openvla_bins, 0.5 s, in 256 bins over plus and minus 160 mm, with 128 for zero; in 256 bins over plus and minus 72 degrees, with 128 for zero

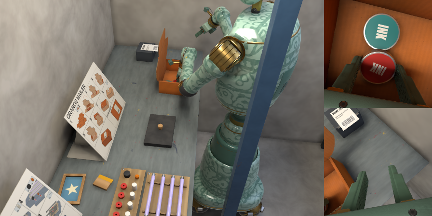R 225 -451 1915, -52 31 80, 60 -53 60, 34. L 91 -153 1883, -28 68 67, 18 -65 74, 54. Base. Camera 1968, 1 -74 -67

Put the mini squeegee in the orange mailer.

128 128 128 128 128 128 79 128 128 128 128 128 128 155 128 128 128
